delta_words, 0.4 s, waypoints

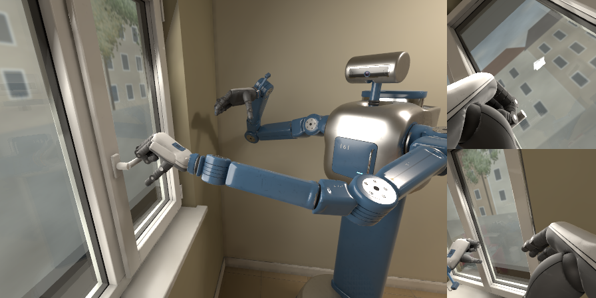R 46 147 1057, -24 61 -76, -96 -26 9, 136, tips 21 -15 175, 30 148 177, 6 149 178, -18 150 173, -40 147 146. L -297 247 691, -90 41 14, 39 91 -15, 53, tips 21 15 175, 29 -60 90, 8 -59 89, -14 -54 83, -31 -53 77. Camera 1697, -1 30 95, 100 4 0

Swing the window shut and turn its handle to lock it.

R left 2 down 1 away 1 tipaway 0 L left 10 down 46 near 14 tipnear 17 tipleft 3 close 1t501499500i500500500m500501502r500500500l501500500
